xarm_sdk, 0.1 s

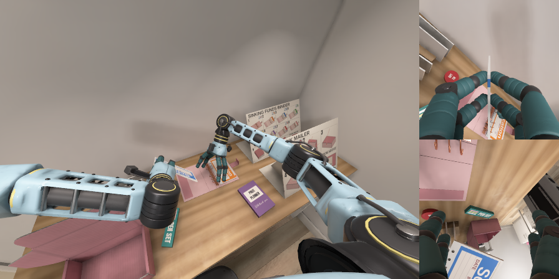R 464 -148 967, -45 48 -76, -87 -41 25, 112, tips 19 -66 131, 19 66 131, -19 66 131, -19 -66 131. L 458 35 1086, 83 5 -55, 45 -64 62, 0, tips 18 7 130, 19 -7 131, -19 -7 131, -19 7 131. Base. Camera 133 -28 1483, 69 -24 -68, -33 -94 0
right.set_servo_cartesian([463.8, -147.9, 967.2, 161.4, 36.9, -76.1])
right.set_gripper_position(850)
right.move_thumb(18.6, -66.0, 130.8)
right.move_index(18.6, 65.7, 131.3)
right.move_middle(-18.6, 66.0, 131.3)
right.move_ring(-18.6, -66.0, 131.1)
left.set_servo_cartesian([458.1, 34.7, 1086.1, 131.5, -33.9, 67.4])
left.set_gripper_position(0)
left.move_thumb(18.3, 6.8, 130.2)
left.move_index(18.6, -7.4, 130.6)
left.move_middle(-18.6, -7.0, 130.8)
left.move_ring(-18.6, 7.2, 130.8)
base.move(0.0, 0.0, 0.0)

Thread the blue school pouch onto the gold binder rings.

right.set_servo_cartesian([483.9, -112.1, 1010.0, 151.8, 37.2, -90.9])
right.move_thumb(18.6, -66.2, 130.3)
right.move_index(18.6, 65.6, 131.3)
right.move_middle(-18.6, 65.9, 131.3)
right.move_ring(-18.6, -65.6, 131.1)
left.set_servo_cartesian([458.1, 34.7, 1086.1, 131.5, -33.9, 67.3])
left.move_thumb(18.2, -3.9, 124.9)
left.move_index(18.6, 9.2, 121.9)
left.move_middle(-18.6, 11.7, 121.3)
left.move_ring(-18.6, -11.8, 121.2)
base.move(-0.2, -0.1, 0.0)
